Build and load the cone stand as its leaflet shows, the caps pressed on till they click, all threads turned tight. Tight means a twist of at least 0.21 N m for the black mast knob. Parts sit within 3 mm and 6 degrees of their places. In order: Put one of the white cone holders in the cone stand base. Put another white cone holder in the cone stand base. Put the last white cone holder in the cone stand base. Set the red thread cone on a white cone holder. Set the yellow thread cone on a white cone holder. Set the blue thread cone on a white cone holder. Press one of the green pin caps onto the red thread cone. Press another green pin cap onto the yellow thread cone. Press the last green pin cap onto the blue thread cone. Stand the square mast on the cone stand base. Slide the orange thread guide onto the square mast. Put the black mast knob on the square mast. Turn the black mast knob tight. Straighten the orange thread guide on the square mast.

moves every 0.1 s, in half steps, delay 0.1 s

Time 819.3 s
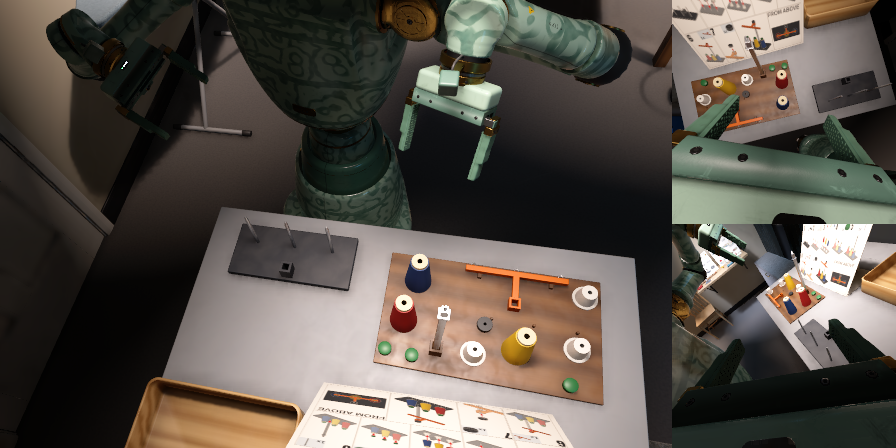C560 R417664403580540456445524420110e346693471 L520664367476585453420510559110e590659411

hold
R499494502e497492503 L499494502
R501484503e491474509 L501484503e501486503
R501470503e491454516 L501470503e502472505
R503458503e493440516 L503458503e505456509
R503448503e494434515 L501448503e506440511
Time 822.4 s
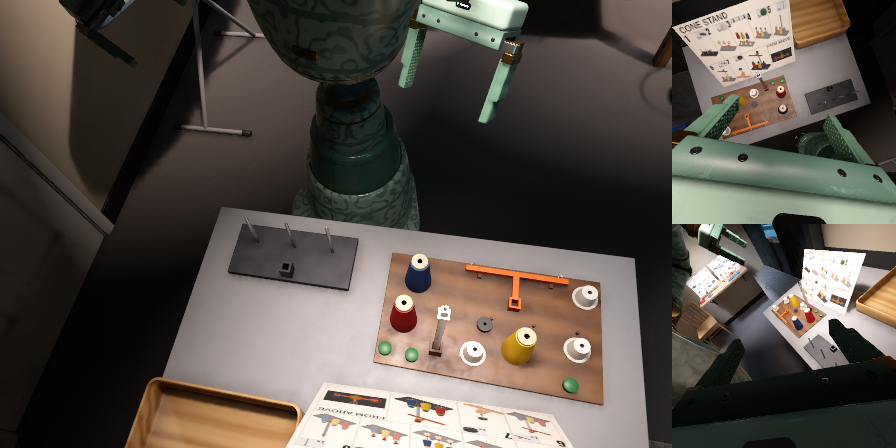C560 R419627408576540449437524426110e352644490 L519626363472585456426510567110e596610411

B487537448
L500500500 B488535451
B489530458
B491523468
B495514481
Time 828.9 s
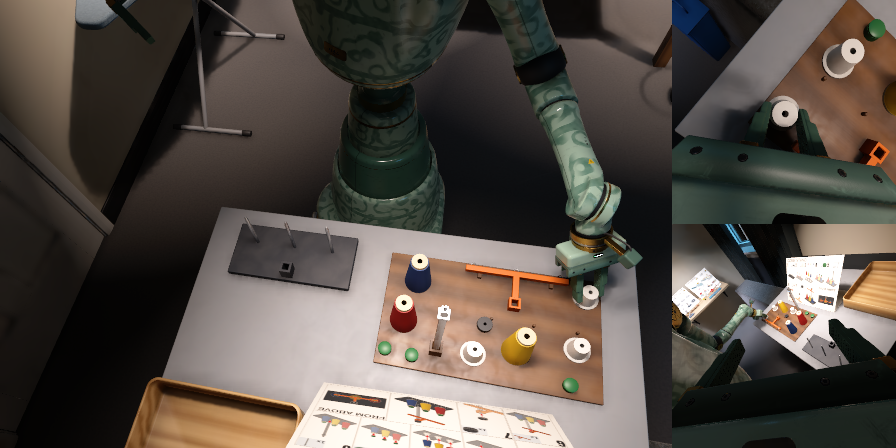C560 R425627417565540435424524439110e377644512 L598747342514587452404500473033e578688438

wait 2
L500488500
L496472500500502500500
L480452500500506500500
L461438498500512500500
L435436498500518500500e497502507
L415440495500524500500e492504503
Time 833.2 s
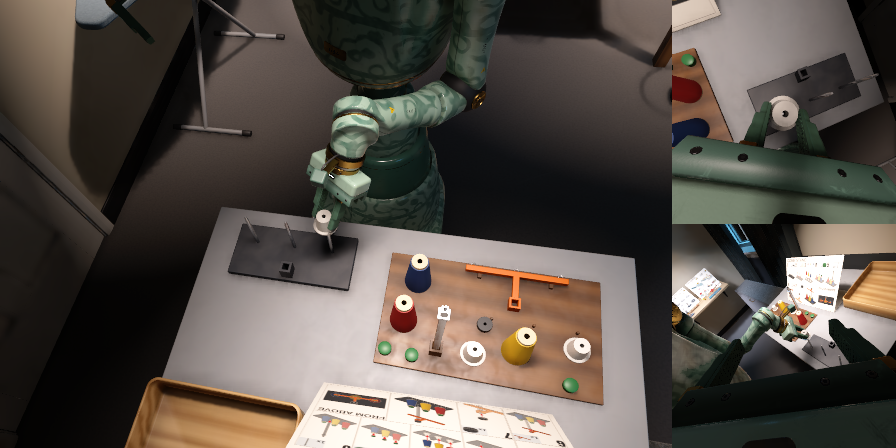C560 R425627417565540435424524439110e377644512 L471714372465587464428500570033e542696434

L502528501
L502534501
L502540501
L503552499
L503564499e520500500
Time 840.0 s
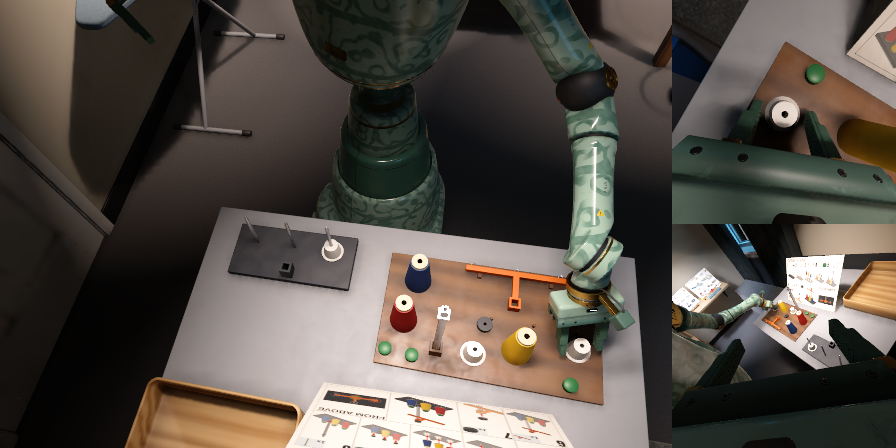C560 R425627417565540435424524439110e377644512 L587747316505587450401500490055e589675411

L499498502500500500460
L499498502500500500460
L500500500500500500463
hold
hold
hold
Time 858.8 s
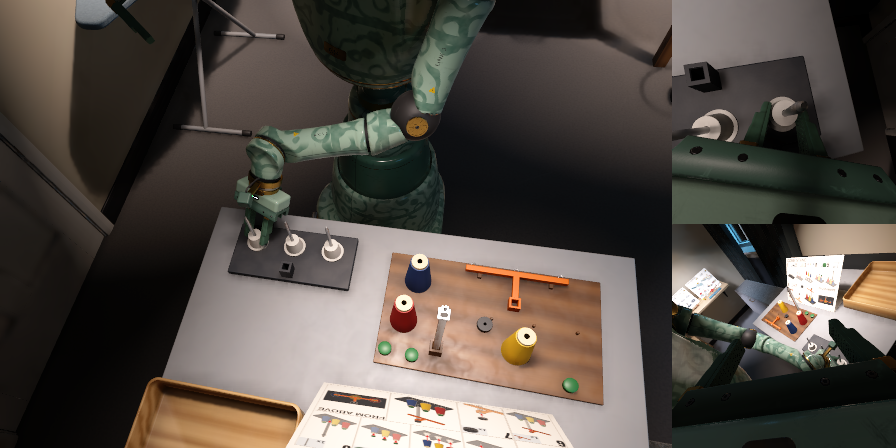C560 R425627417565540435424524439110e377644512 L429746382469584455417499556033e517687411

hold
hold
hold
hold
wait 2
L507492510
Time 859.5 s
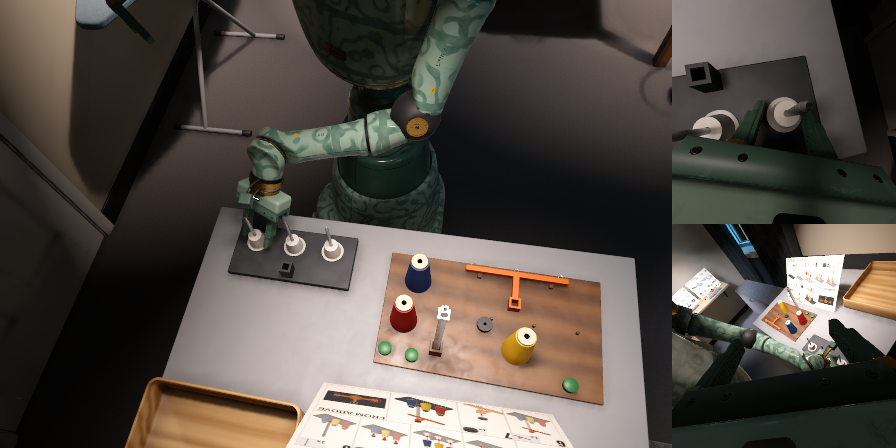C560 R425627417565540435424524439110e377644512 L429746382469584455417500556049e517687410

L514484524500498500500
L530474542
L542462554500498500500
L561448545503496499500
L575438524503496499503
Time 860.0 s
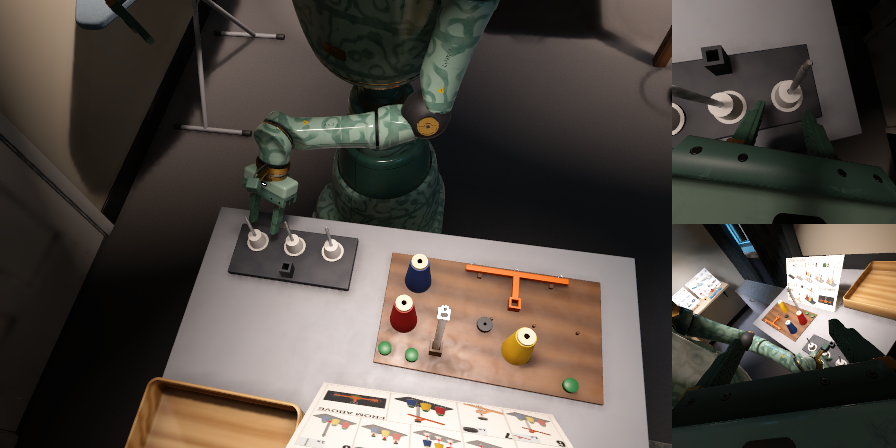C560 R425627417565540435424524439110e377644512 L435741389470584454417500555049e524690414

L583434500501494498500
L585436481501494498503e566510514
L587438471501494498500e563506511
L589440467501494498500
L590448459501494498500
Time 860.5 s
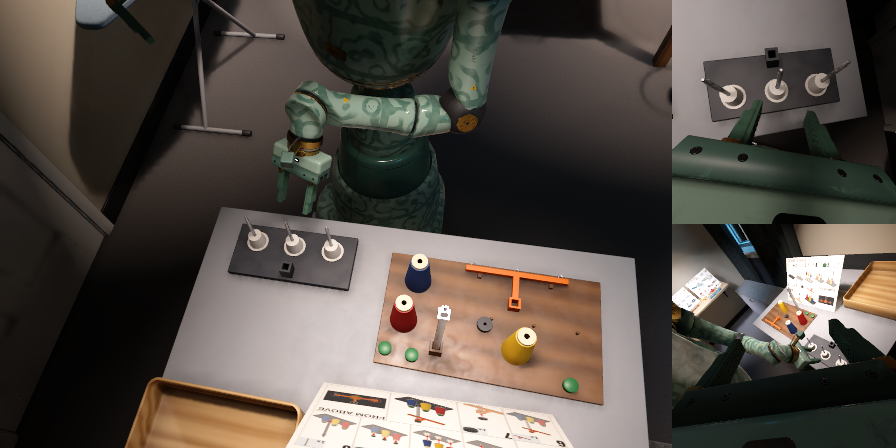C560 R425627417565540435424524439110e377644512 L456724389472585455414499552055e541694418

L590458450502494496503
L590472439502494496500
L589484432503494499500
L585494426503494499500e576472468
L581502422501494498500e571468468
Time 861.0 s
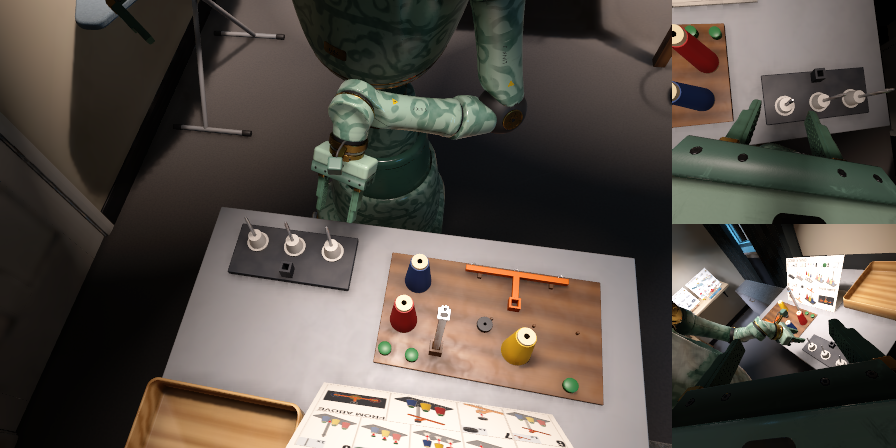C560 R425627417565540435424524439110e377644512 L479715375475585454412500548058e559691414

L574508417501494498500e565464463
L568512412501494498503e556462462
L561518407503494499500e545462463
L555522406e534464467
L549520410500496500500e523470469
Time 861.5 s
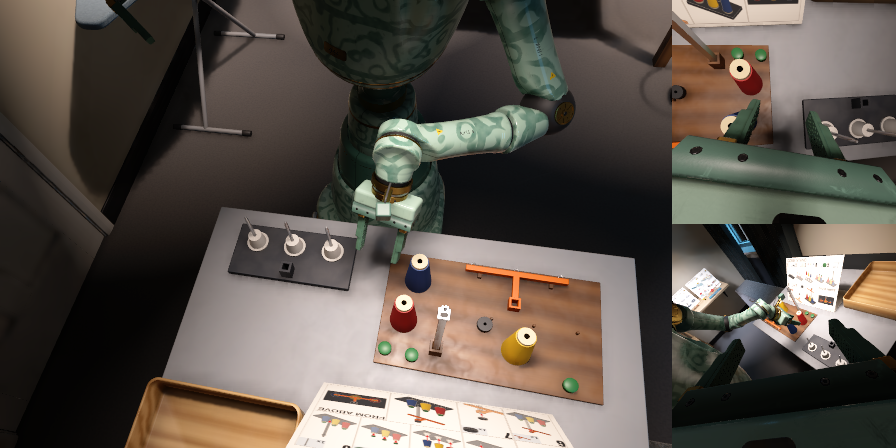C560 R425627417565540435424524439110e377644512 L497717353478586455410500543061e575682405

L542518420500496500500e514478473
L530512441500496500500
L520508465
L509504484
hold
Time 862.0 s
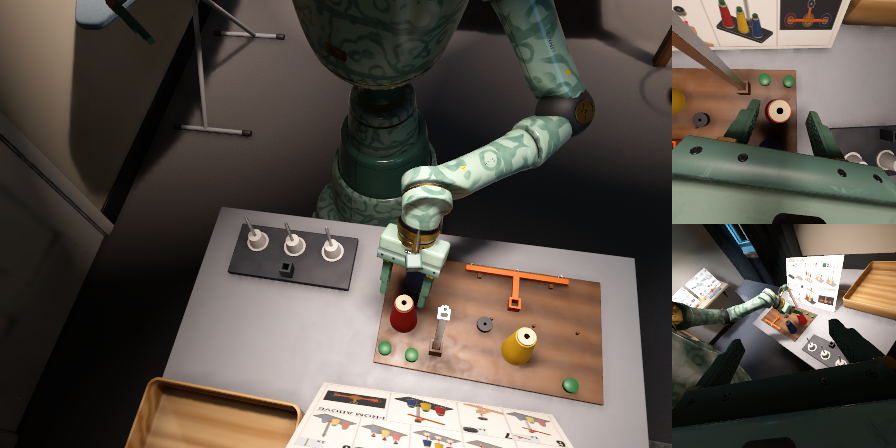C560 R425627417565540435424524439110e377644512 L506722335479587455409500541061e578676399

L500498500
hold
L502502501
L499512502
L499524502
L499536502
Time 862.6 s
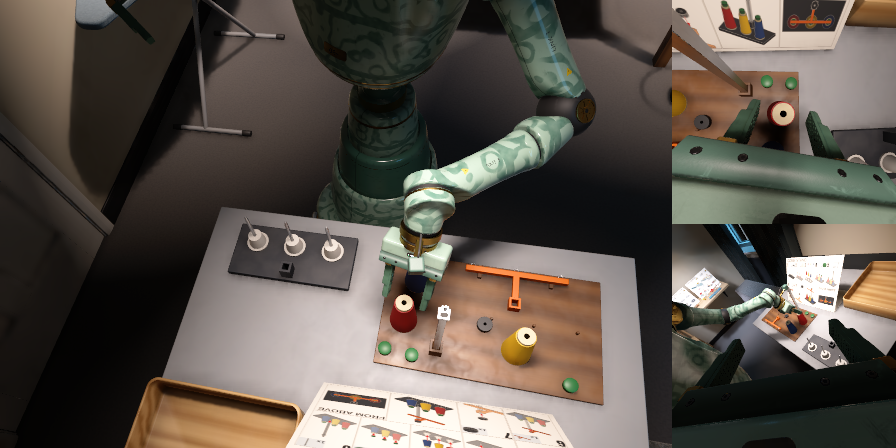C560 R425627417565540435424524439110e377644512 L507723334479587454409500541061e578676399

L501546503
L501540503
L501526503
L499512502
hold
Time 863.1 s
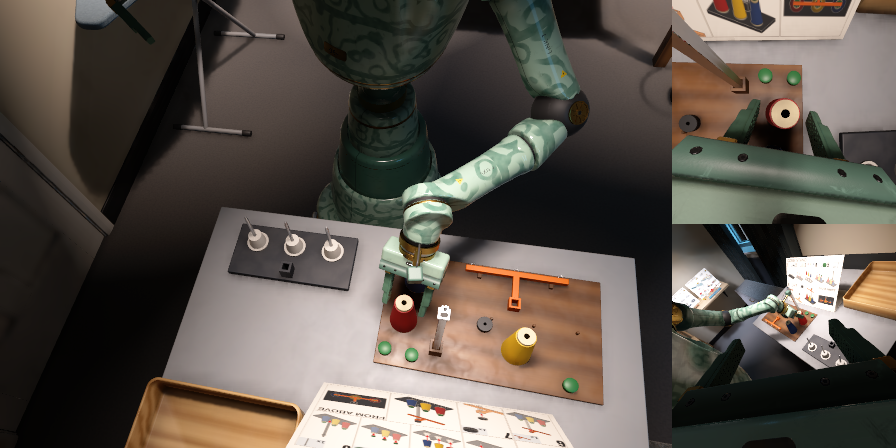C560 R425627417565540435424524439110e377644512 L506732335479587454409500541061e577678400

L500500500
L500500500500500500460
L502500501500500500460
L500498500500500500460
L500498500500500500490
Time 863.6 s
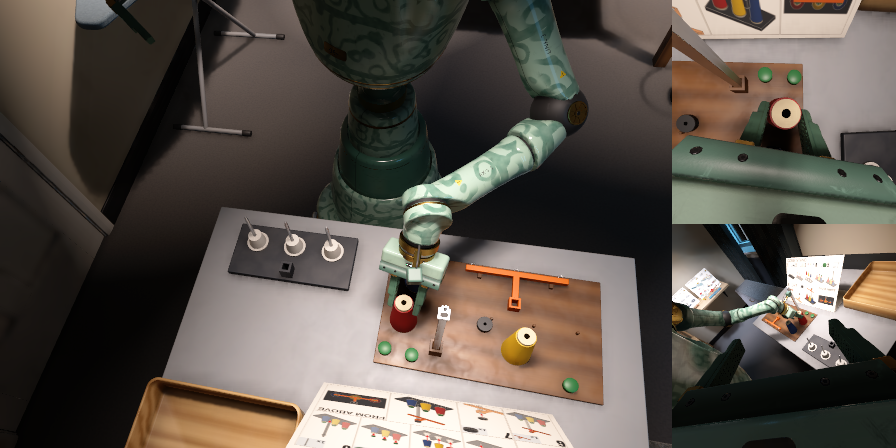C560 R425627417565540435424524439110e377644512 L506733335479587454409500541038e577678400

L500498500500500500490
L500498500500500500490
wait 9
L501486503
L499470502e503496499
L491446509500504500500e505492493
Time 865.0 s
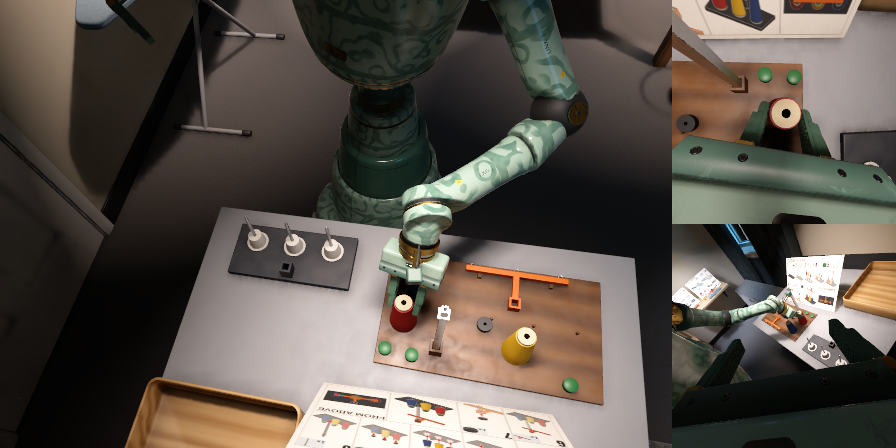C560 R425627417565540435424524439110e377644512 L506732335479587454409500541038e577678400

L480426520500508500500e506488487
L471412531500514500500e504486482
L461408539500516500500e496488479
L455408548500518500500e486492476
L450416552500518500500
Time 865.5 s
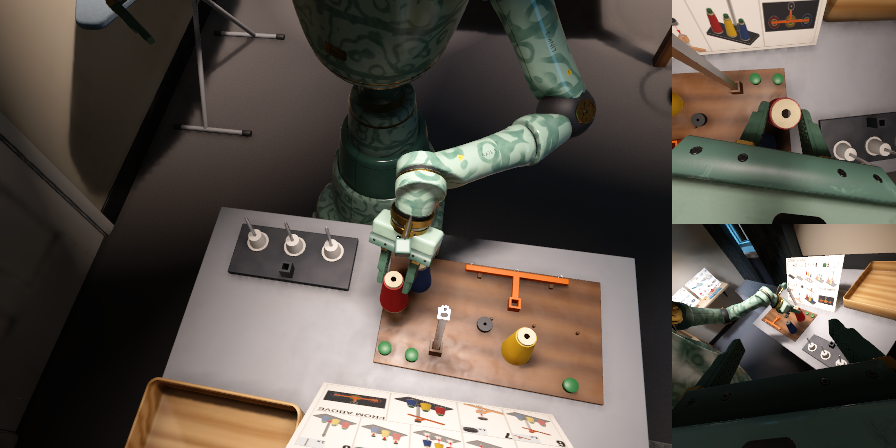C560 R425627417565540435424524439110e377644512 L501713341476586456412500548038e578675397

L441438564500520500500
L430462574500520500500
L424482582500518500500e440530502
L424492582500516500500e433536512
L428498578502514501500e434532516
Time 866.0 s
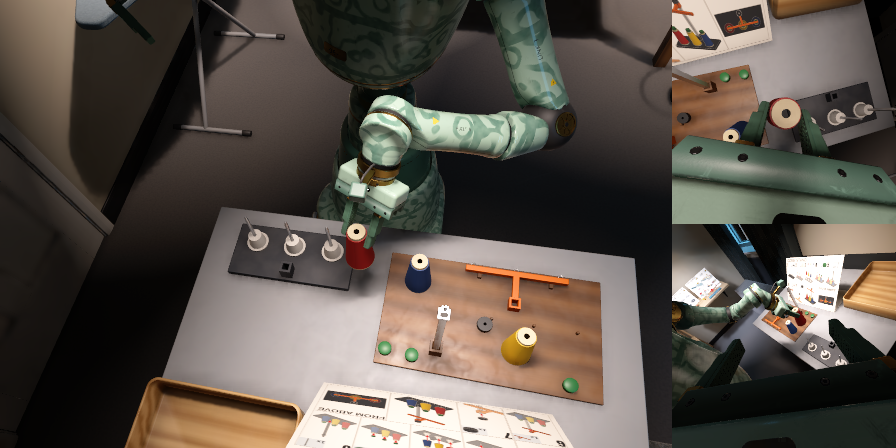C560 R425627417565540435424524439110e377644512 L485700358469586460422501562038e568678394

L436500570502512501500e441526515
L453500551500510500500e455518513
L470498533e470512509
L486498516e487506505
L498500505502502501500e497502501
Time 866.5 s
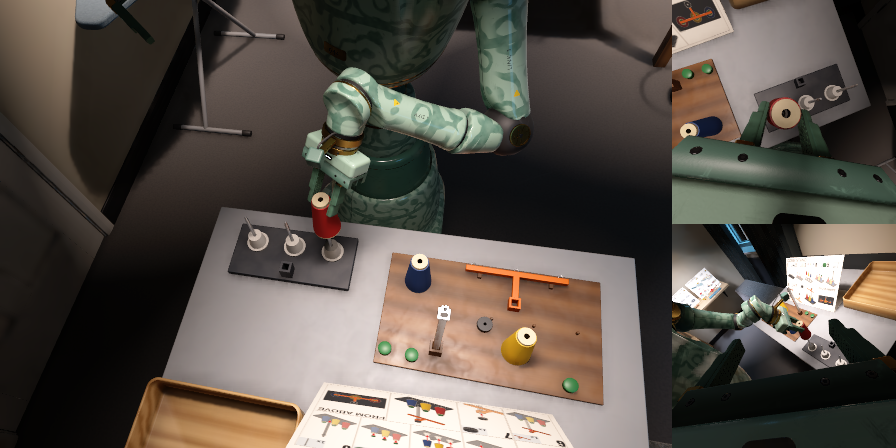C560 R425627417565540435424524439110e377644512 L471700373466587464428500569038e555684397

hold
L501498498500500500500
L500498500
hold
L501510503
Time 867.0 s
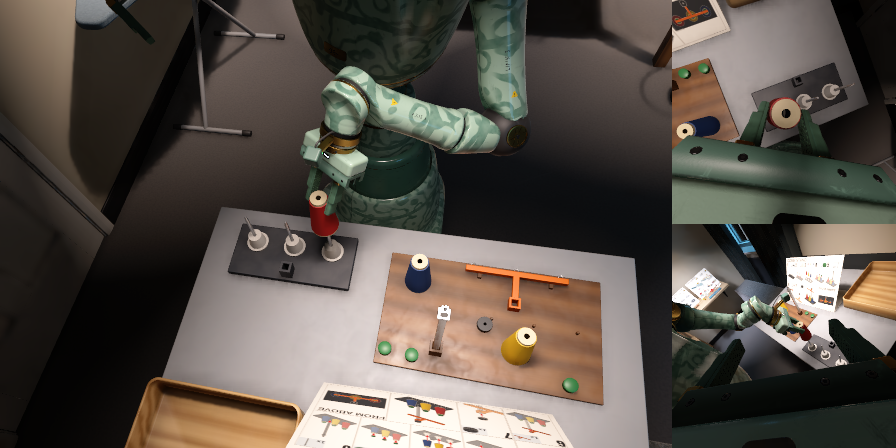C560 R425627417565540435424524439110e377644512 L471700374465587464428500569038e554684397

L502524501
L500538500
L500548500
L502562501
L502570501
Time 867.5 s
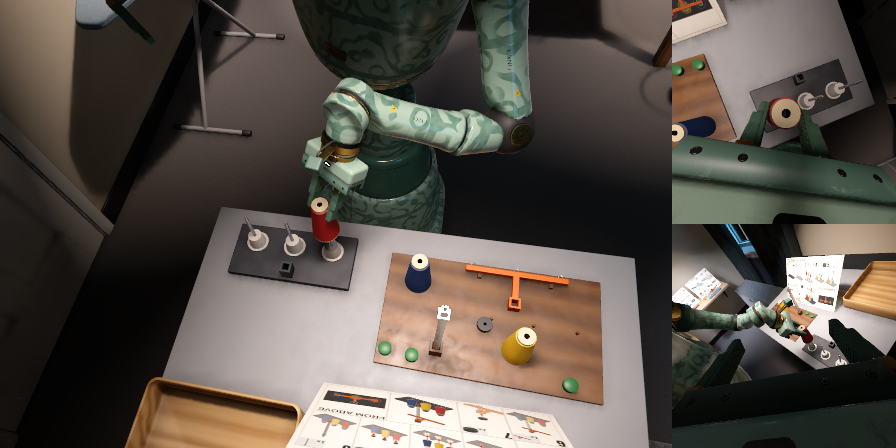C560 R425627417565540435424524439110e377644512 L470707374466587464428500569038e557684398

L503566503e517504516
L502554501e513504515
L502540501e509504510
L502530501
L502526501
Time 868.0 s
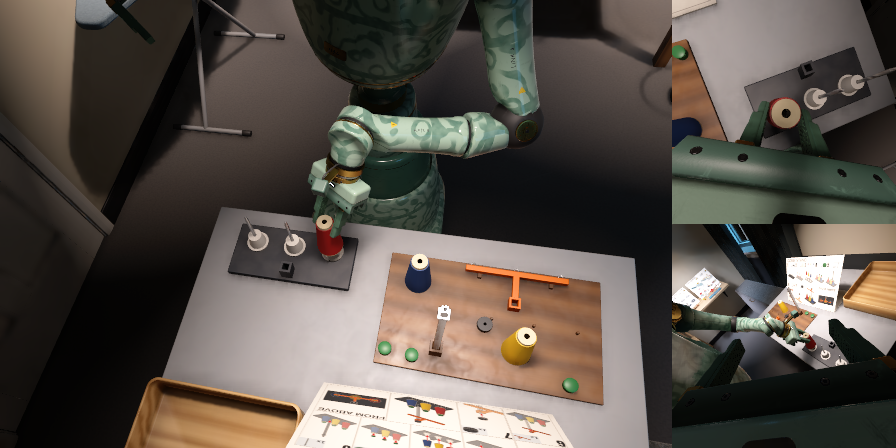C560 R425627417565540435424524439110e377644512 L471723374465587464428500569038e560685401

L502526501
L502524501
L502520501
L500510500
L500504500500500500517
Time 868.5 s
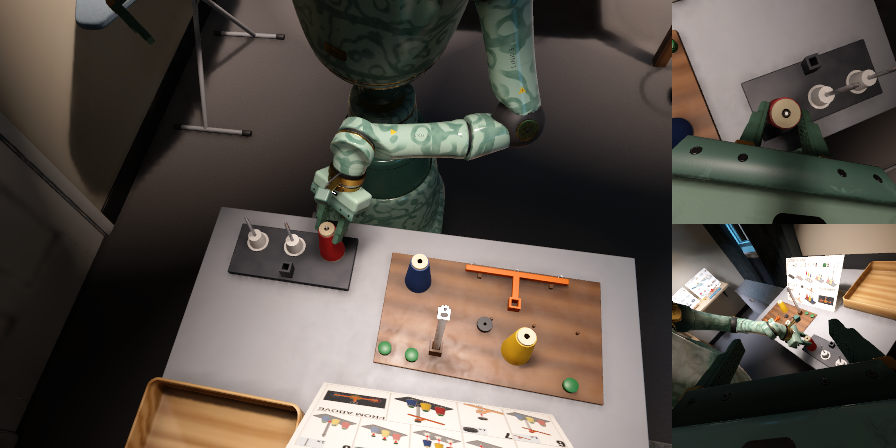C560 R425627417565540435424524439110e377644512 L471729374465587464428500569038e561685402

hold
hold
hold
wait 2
L506488507
L512472512500498500500
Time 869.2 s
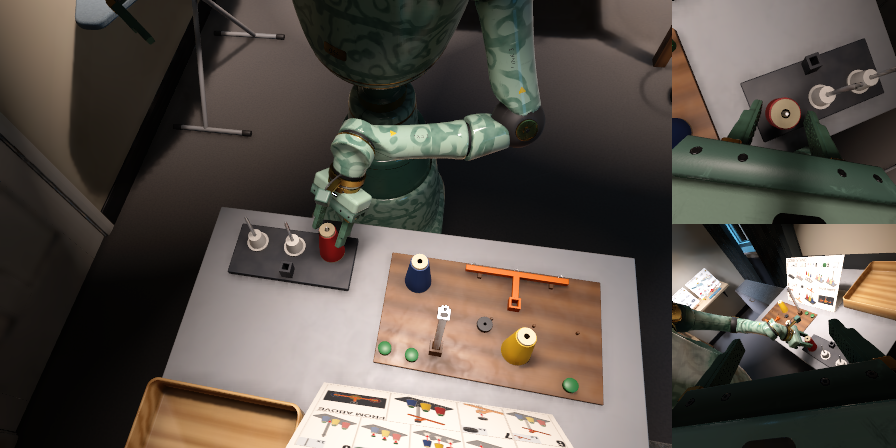C560 R425627417565540435424524439110e377644512 L471730374465587464428500569055e561685402

L530452511500494500500
L550440505500488500500
L574454482500482500500e553482504
L589478452498478499500e569470498
L596496436500476500500e575458489
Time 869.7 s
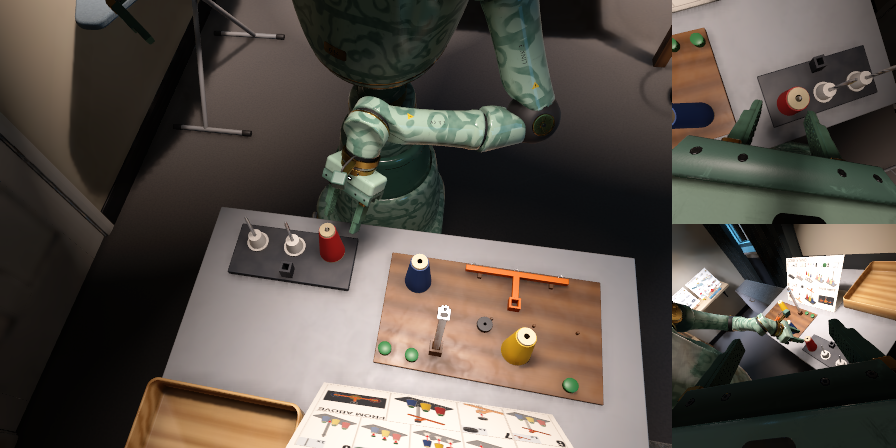C560 R425627417565540435424524439110e377644512 L481719374468587462423500564055e569683403

L599502430500476500503e576450488
L599502430500476500500e570446490
L598502432498476499500e563444491
L598502432498478499500e559442491
L596504431500478500500e552442492
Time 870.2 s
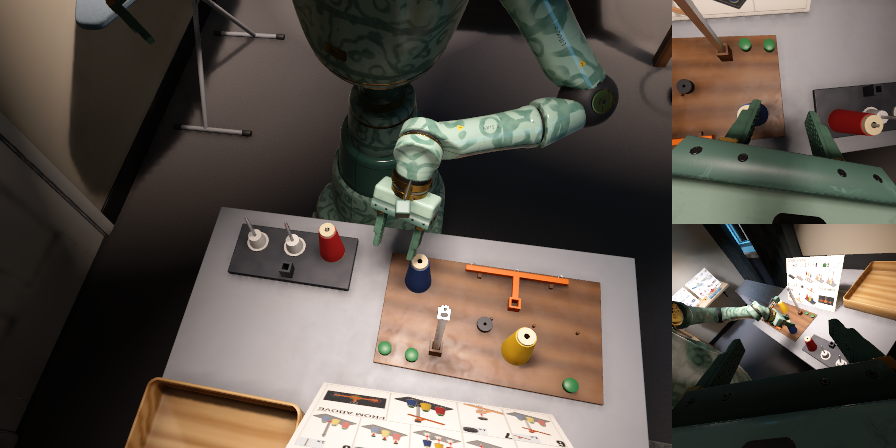C560 R425627417565540435424524439110e377644512 L505719357476586456411500546058e588670400

L596504431500476500500e544444493
L598502432498476499500e539446496
L598502432499478497500e533450495
L598502432501480498500e528454497
L595502433500480500500
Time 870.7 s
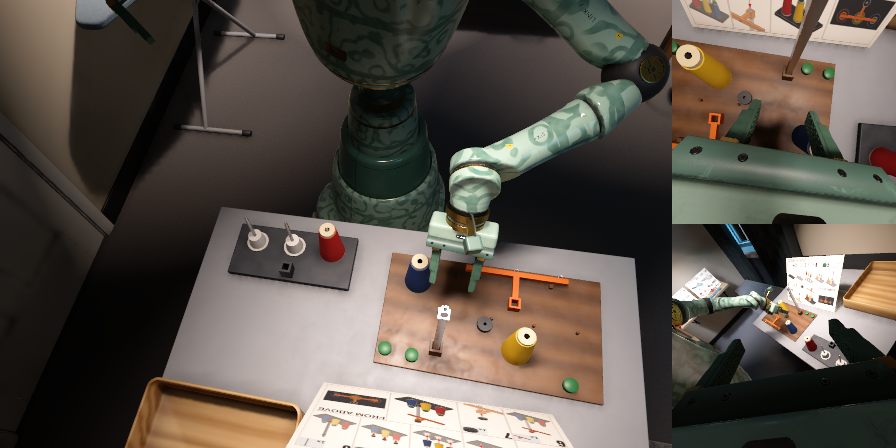C560 R425627417565540435424524439110e377644512 L530720339486586452404500528058e600656398

L595502435500480500500
L591502438498480499500e511474496
L582500442498482499500e506484496
L562500460500486500500e503492497
L539500476501492498500
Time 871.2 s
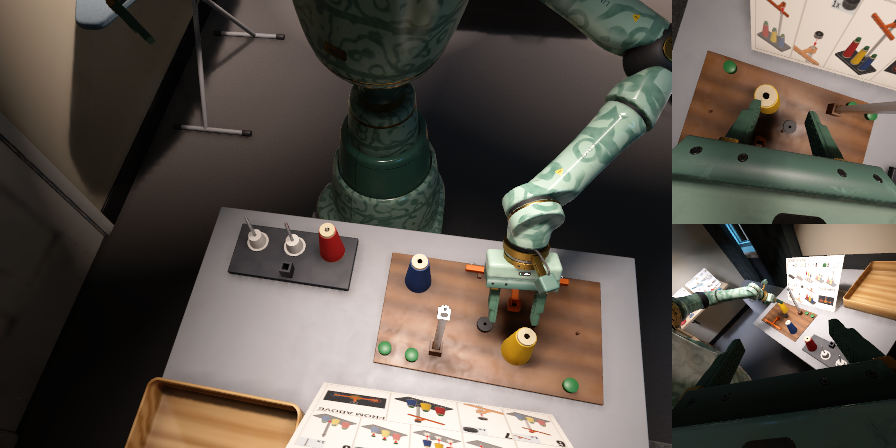C560 R425627417565540435424524439110e377644512 L554721322494586450401499511058e604647397

L518500488499496497500
hold
hold
hold
hold
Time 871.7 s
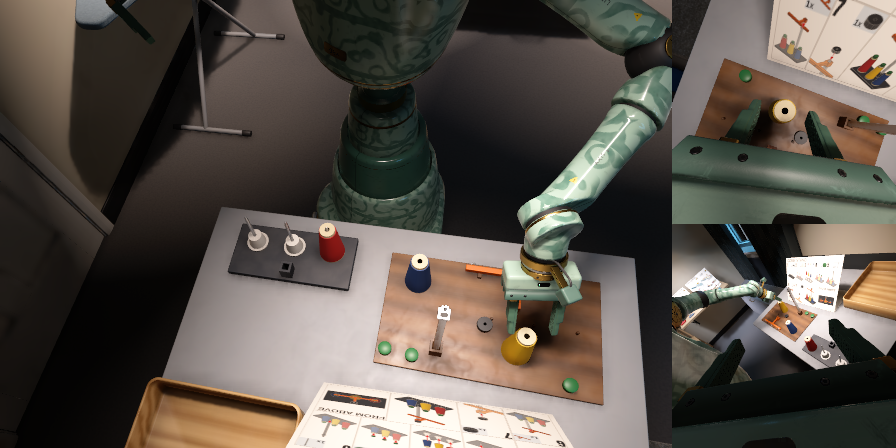C560 R425627417565540435424524439110e377644512 L559721318497587450400500507058e604646397

L496512498
L495526496
L496540494
L499548497
L498542499
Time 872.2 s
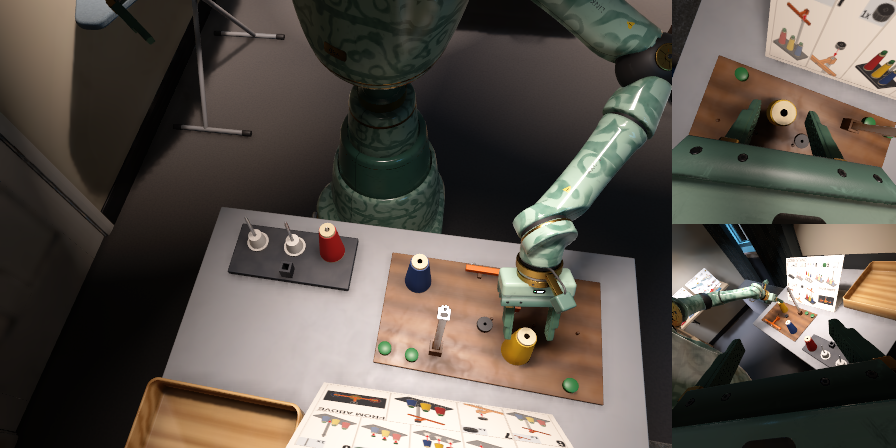C560 R425627417565540435424524439110e377644512 L558728317497587450400500507058e602650396

L499530502
L499514502
hold
hold
L502500501500500500460
L500500500500500500460
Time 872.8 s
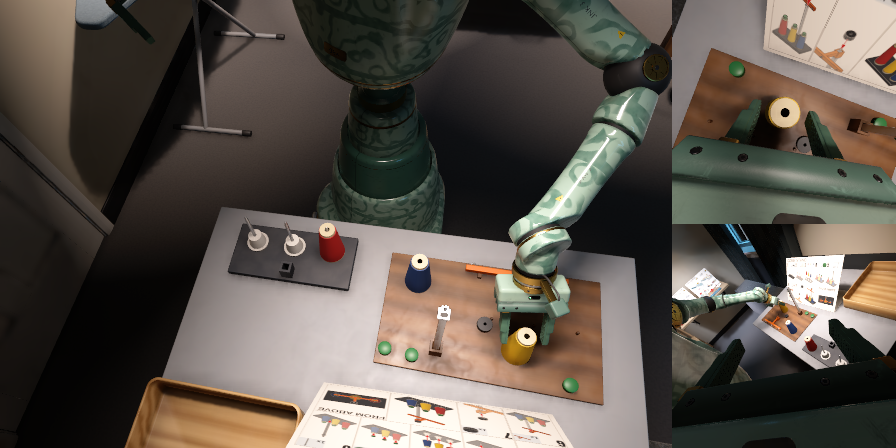C560 R425627417565540435424524439110e377644512 L558733317497586450400500507058e599655397

L500500500500500500460
L500498500500500500490
L500498500500500500490
L500498500500500500490
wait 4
L500488500
L499472502500502500500
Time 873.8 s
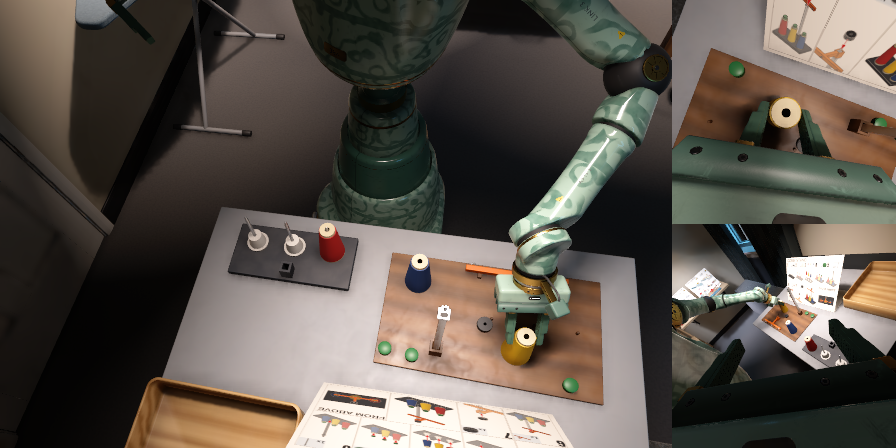C560 R425627417565540435424524439110e377644512 L558733317497587450400500507039e599655397

L485448509499506502500e519464497
L469432517500510500500e519456496
L446426528500514500500e516454489
L430426535500520500500e511456485
L423428540500522500500e505464485
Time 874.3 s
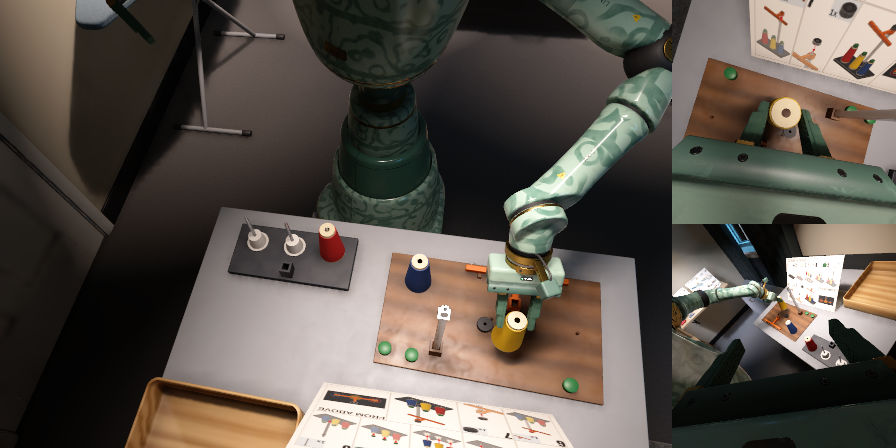C560 R425627417565540435424524439110e377644512 L550718322492586450401500515039e603646396

L421428539500522500500
L420430541502520501500
L418434542502522501500
L412440544500522500500e480472465
L411448548500522500500e475502472
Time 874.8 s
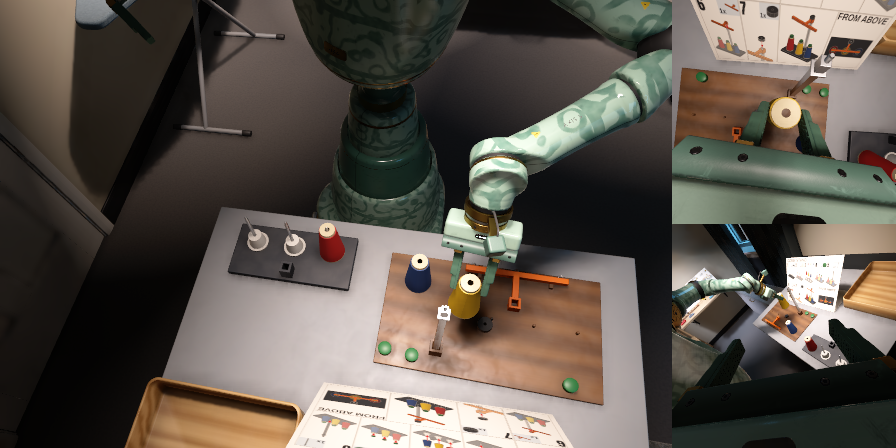C560 R425627417565540435424524439110e377644512 L530701332483587453406500534039e602636390

L407460551501522503500e467544481
L404472554501522503500e454576486
L400482554500522500500
L398488553500524500500
L397496555500524500500
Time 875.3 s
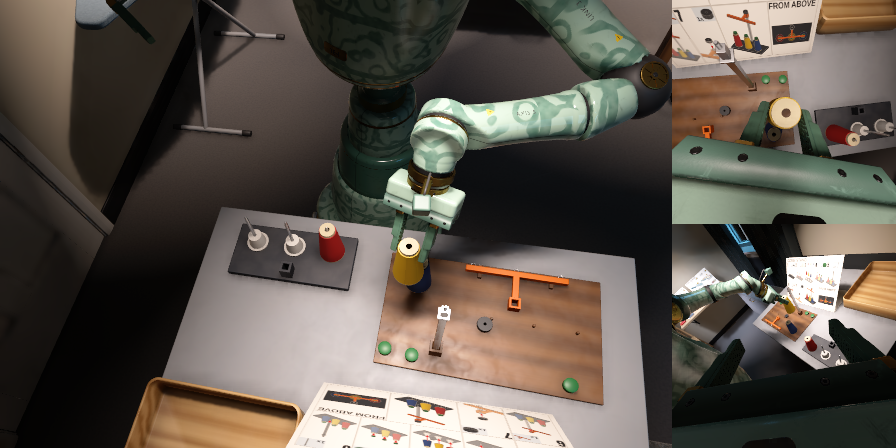C560 R425627417565540435424524439110e377644512 L506693346475587457414501551039e592648384

L401500556499522502500
L401504556501520503500e412566496
L403508555501520503500e408560501
L403510555500520500500e407552502
L403514555500520500500e408544505
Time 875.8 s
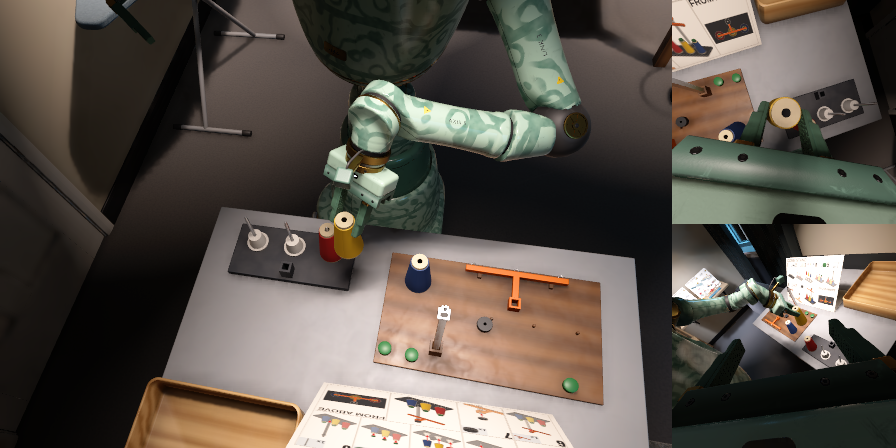C560 R425627417565540435424524439110e377644512 L480694360467587463425500566039e570666382

L403516555500520500500e410538510
L406518554499520502500e413532514
L412516551499518502500e421524515
L421514546501516503500e430518515
L443510534502512501500
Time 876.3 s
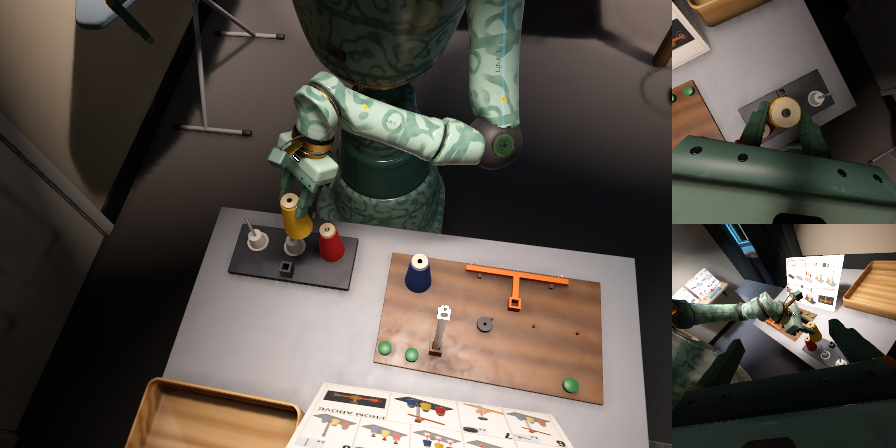C560 R425627417565540435424524439110e377644512 L456698374461587468438501578039e546676385

L466508522500508500500
L485502509
L497500503
hold
hold
hold
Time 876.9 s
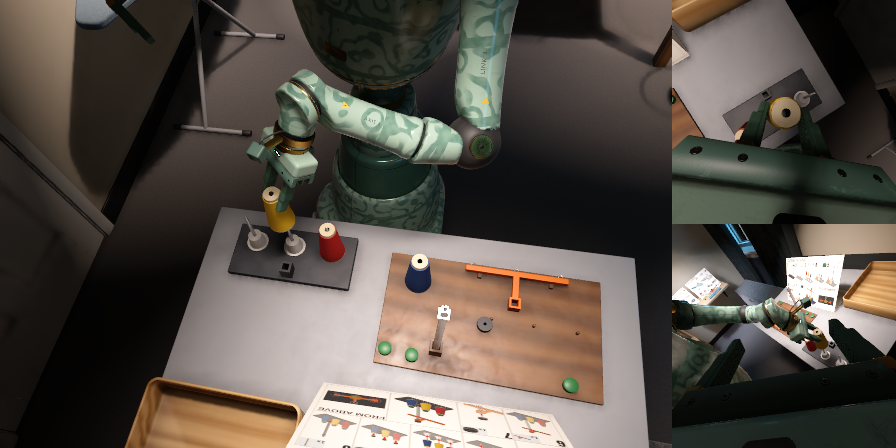C560 R425627417565540435424524439110e377644512 L449700378460587470441500581039e539677386

hold
L503500499
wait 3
L502498505
L502500510
L503510508
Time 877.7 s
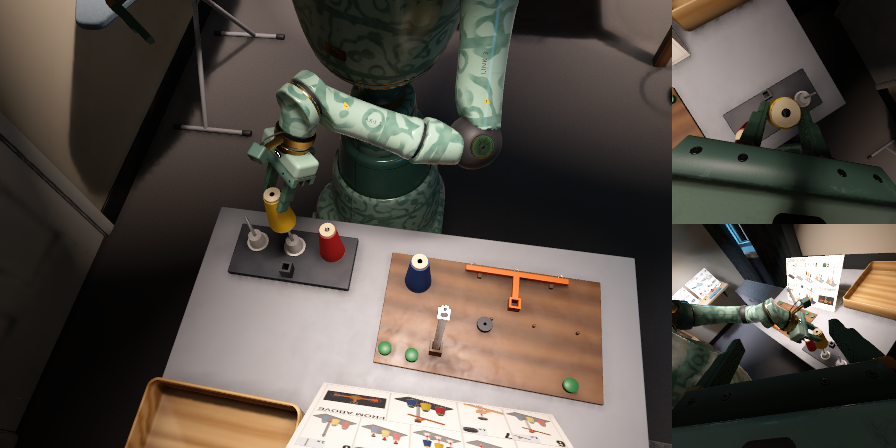C560 R425627417565540435424524439110e377644512 L449700378460587470441500581039e539677386

L503524503
L502538501
L502548501
L502562501
L502570501
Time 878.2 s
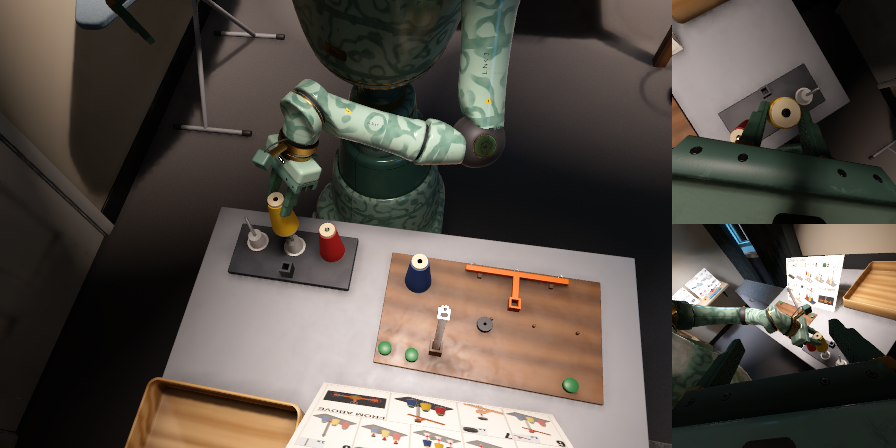C560 R425627417565540435424524439110e377644512 L450707379460587470441500581039e541679388

L502566501
L502554501e508512517
L502542501
L501532503
L501526503
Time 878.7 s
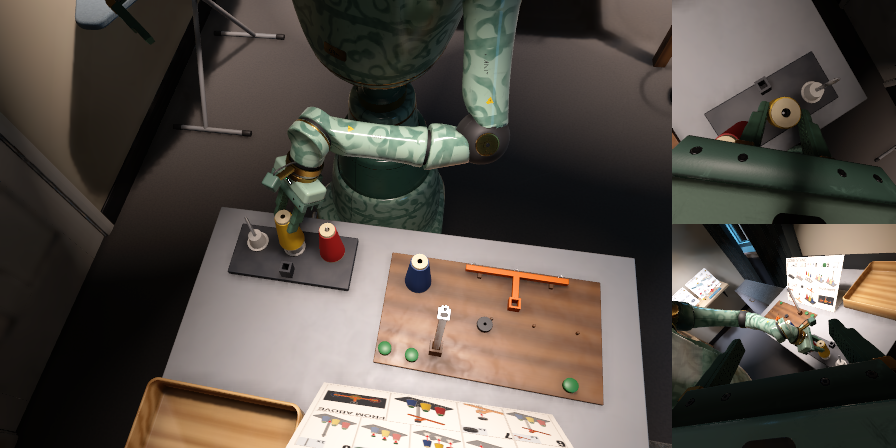C560 R425627417565540435424524439110e377644512 L450723378460587470441500581039e544681392

L502526501
L500524500
L500520500
hold
L502502501500500500516
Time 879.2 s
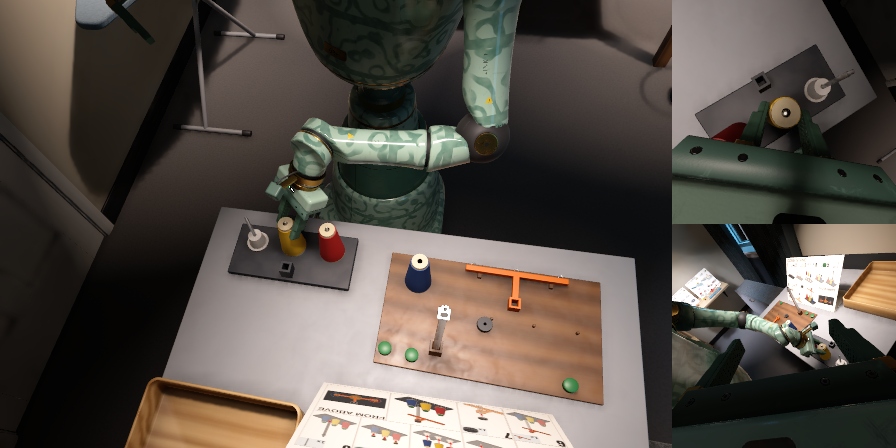C560 R425627417565540435424524439110e377644512 L449730378460587470441500581039e544682393

hold
hold
hold
hold
hold
L505490504
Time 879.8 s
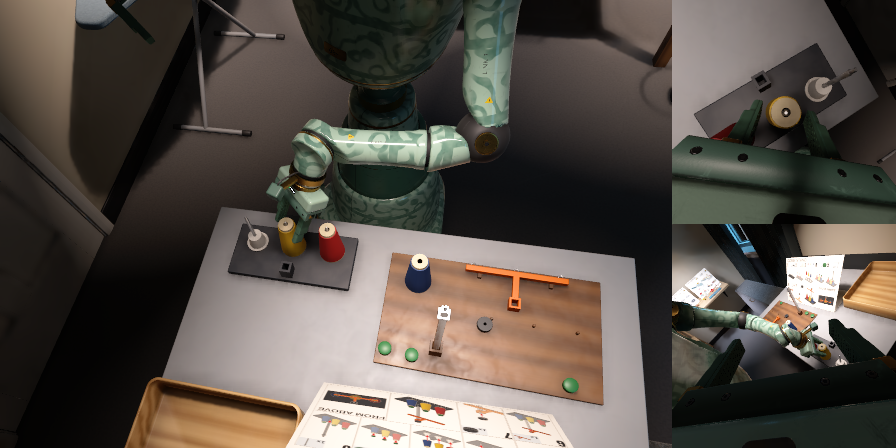C560 R425627417565540435424524439110e377644512 L450730379460587470441500581055e544682393

L512476508500498500500
L526456511500496500500
L538440513500494500500
L562438499500490500500
L580444483500486500503
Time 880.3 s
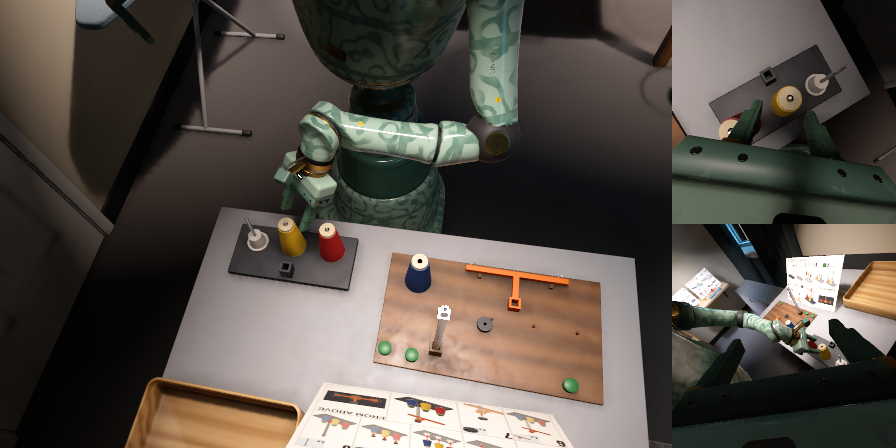C560 R425627417565540435424524439110e377644512 L456720381460586469439500579055e548681392

L592456466500484500500e577474488
L595468459501484498500e584466489
L598480456501484498500e591456488
L599488454500484500500e594446489
L602500453500484500500e595440494
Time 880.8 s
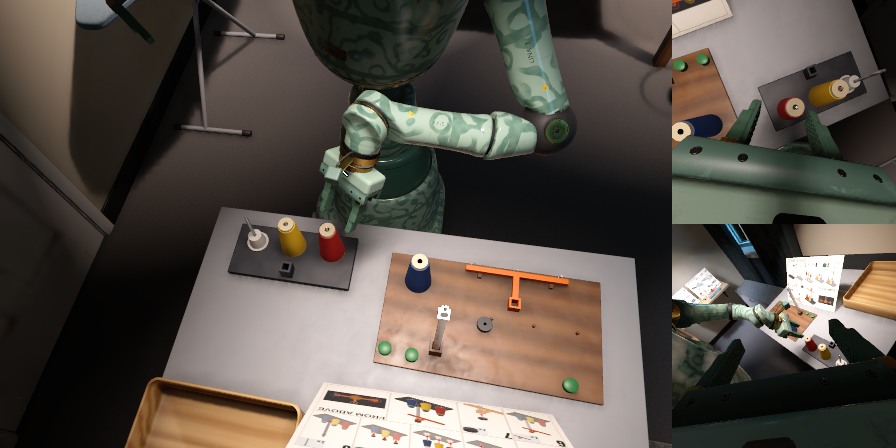C560 R425627417565540435424524439110e377644512 L480711371465586464429500570058e568674389

L602510453500484500503
L598524456500484500500
L593532458500486500500
L584538463499488497500
L574536467499490497500
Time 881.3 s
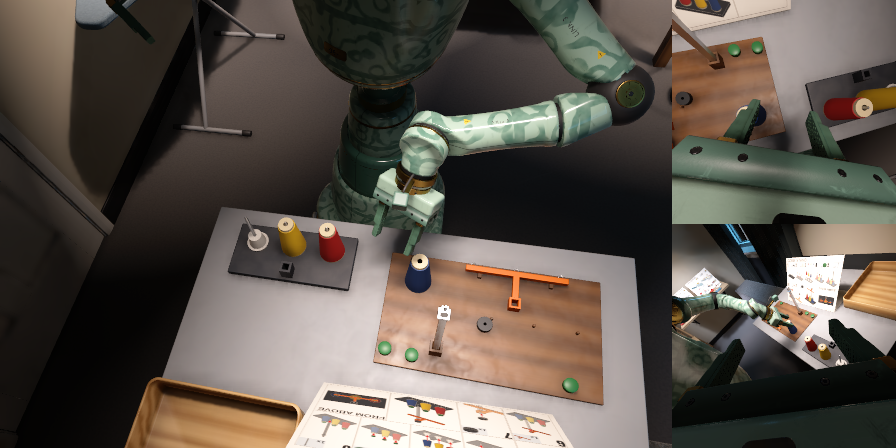C560 R425627417565540435424524439110e377644512 L504716360469586460420499560061e590656388

L554528476500492500500
L535518485
L516508494500498500500
hold
hold
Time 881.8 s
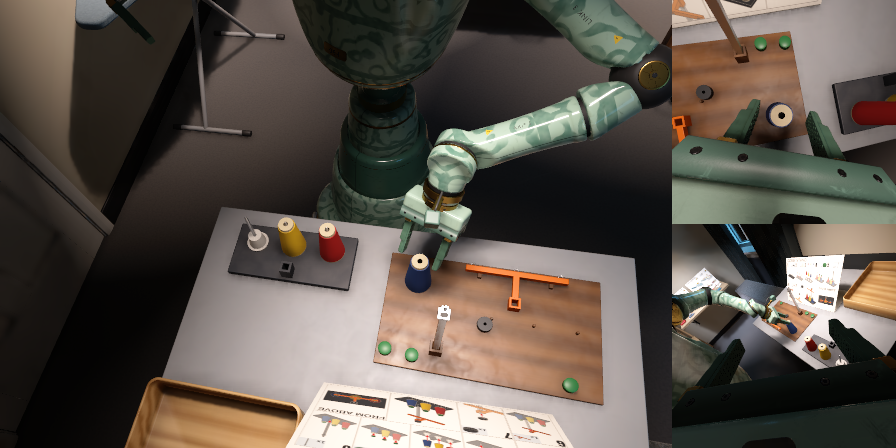C560 R425627417565540435424524439110e377644512 L514722355471587459417499556061e596648388

hold
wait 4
L501512503
L502524505
L502538505
L503546503
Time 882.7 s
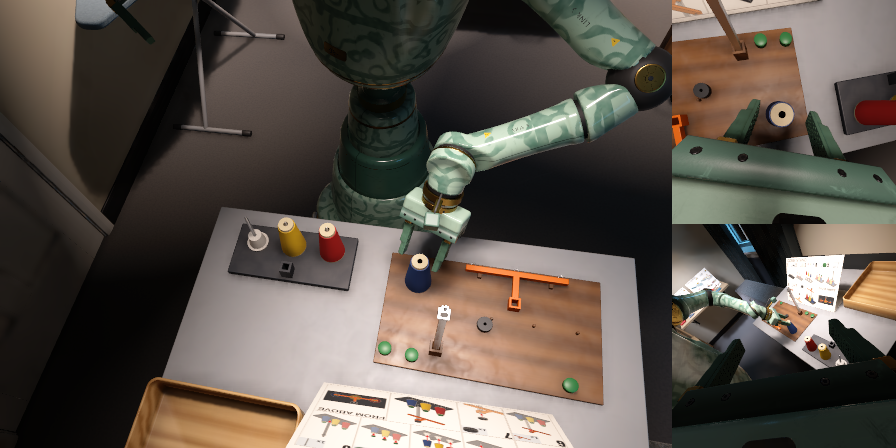C560 R425627417565540435424524439110e377644512 L514725356472587459417500556061e596650389

L501540503
L501526503
L500512500
hold
L500500500
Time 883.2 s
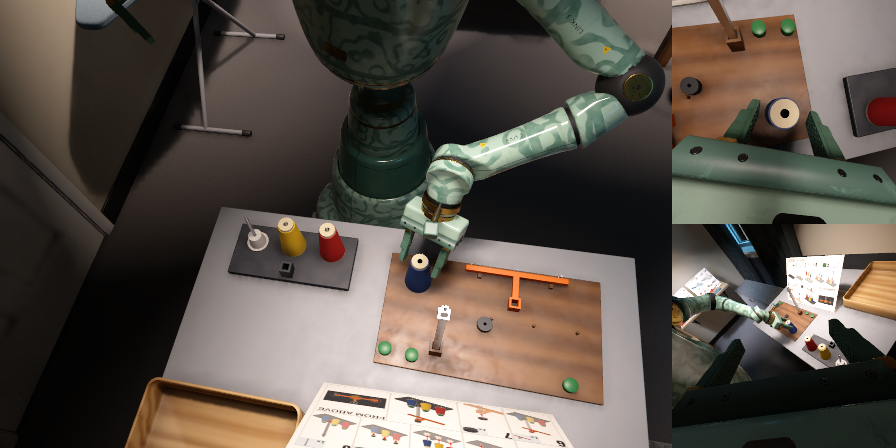C560 R425627417565540435424524439110e377644512 L514733356472587459417500556061e595655391

L501500503500500500460
L501500503500500500460
L500500500500500500460
L500500500500500500490
L500500500500500500490
L500500500500500500490
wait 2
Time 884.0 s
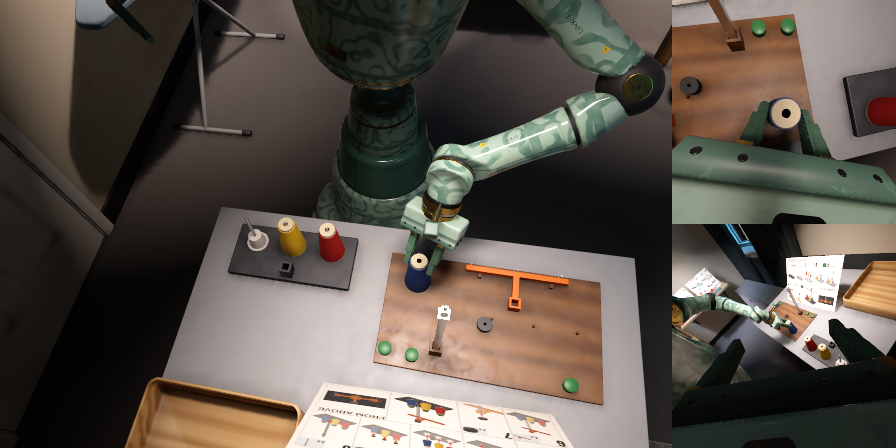C560 R425627417565540435424524439110e377644512 L515733356472587459417499556039e595655391

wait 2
L500488500e503500503
L497474501e504492500
L486450498498502499500
L469430495498504499500
L449420493500508500500
L433420492500510500500
